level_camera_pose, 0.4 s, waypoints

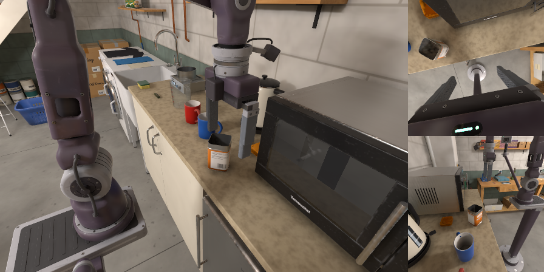R 51 251 384, 2 100 0, 50 -1 -87, 110. Camera 1407, 0 54 84, 100 0 0
R513563346502600500550499413110

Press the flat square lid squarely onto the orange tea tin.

R523576382507600504550500414110
